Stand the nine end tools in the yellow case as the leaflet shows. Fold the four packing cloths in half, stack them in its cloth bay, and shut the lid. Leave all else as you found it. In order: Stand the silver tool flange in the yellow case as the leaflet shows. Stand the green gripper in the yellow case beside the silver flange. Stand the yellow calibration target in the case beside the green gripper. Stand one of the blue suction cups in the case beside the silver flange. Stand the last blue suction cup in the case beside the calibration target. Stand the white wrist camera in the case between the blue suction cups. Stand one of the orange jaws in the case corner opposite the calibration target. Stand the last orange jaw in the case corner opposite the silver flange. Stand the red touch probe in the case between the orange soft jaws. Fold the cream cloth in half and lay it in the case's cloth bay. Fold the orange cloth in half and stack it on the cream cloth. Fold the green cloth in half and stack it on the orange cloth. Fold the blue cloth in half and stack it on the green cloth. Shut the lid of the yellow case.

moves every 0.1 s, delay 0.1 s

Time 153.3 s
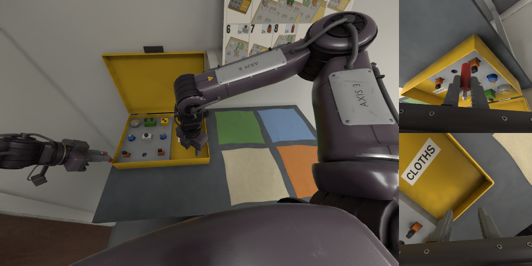C552 R496623320500600500580500441042e565526319 L413618311536585539426500567017e374556211 E485552

R526499493500514500500 L522503514
R525499493500514500500 L522504513
R523500494500514499500 L522505513
R520500495500513499500 L522506513
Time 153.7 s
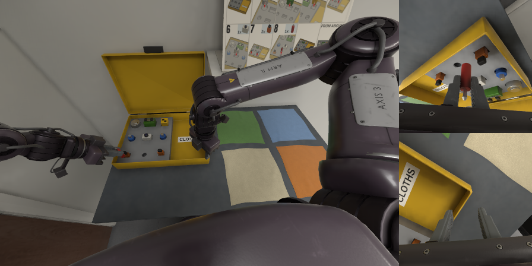C552 R508623317500600500563500423042e576527317 L423620318536585539426500567017e374562220 E485552

R516499495500510500500 L521508512
R511499496500507500500 L521510511
R507500497500504500500 L520511510
R504500499500502500500 L517510508
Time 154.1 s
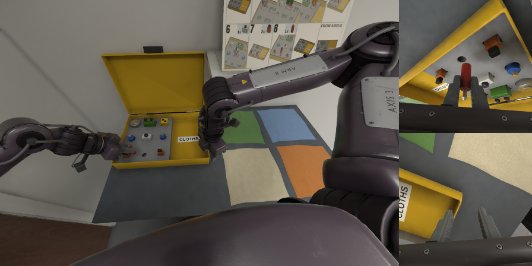C552 R513623316500600500553500415042e583529316 L431624323536585539426500567017e375567229 E485552

L513508507
L510505504
L507503502
hold
